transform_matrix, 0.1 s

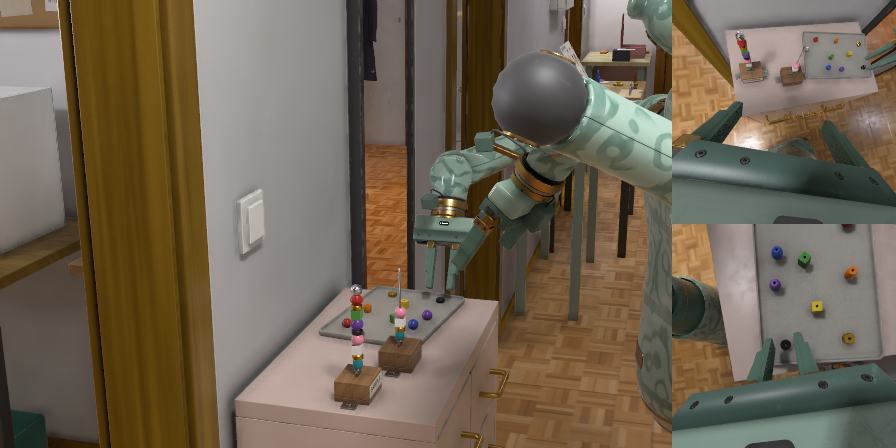R 460 -345 42, 8 46 -88, 99 -16 1, 27. L 375 40 223, 48 -30 -83, -53 -85 0, 110. Camera 362 1358 617, 16 -95 -26, -99 -16 -2
right matrix: 0.136 0.988 0.080 0.460 0.874 -0.157 0.459 -0.345 0.466 0.008 -0.885 0.042; gripper: 0.027
left matrix: 0.702 -0.526 0.480 0.375 -0.434 -0.851 -0.297 0.040 0.565 0.000 -0.825 0.223; gripper: 0.110

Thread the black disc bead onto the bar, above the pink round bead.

right matrix: 0.136 0.988 0.079 0.459 0.874 -0.157 0.459 -0.343 0.466 0.007 -0.885 0.027
left matrix: 0.702 -0.526 0.480 0.375 -0.434 -0.851 -0.297 0.040 0.564 0.000 -0.826 0.223
